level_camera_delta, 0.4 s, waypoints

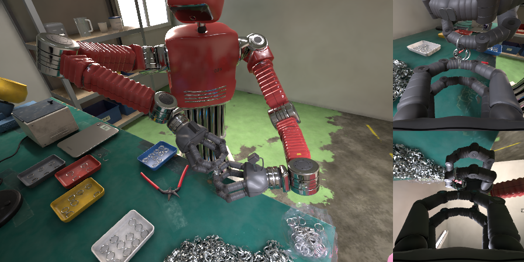R 38 384 367, 66 47 -59, 67 -1 74, 0, tips 19 -3 130, 18 4 130, -18 5 131, -18 -5 131. L 21 454 377, -96 22 17, 17 0 98, 0, tips 19 6 130, 18 -2 131, -18 -5 131, -18 6 132. Camera 1207, -4 58 81, 100 6 0

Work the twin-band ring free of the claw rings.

R500499500500500500500t500508494i500489492m500485490r500514490 L500501500500500500500t500497498i500506496m500508495r500492495
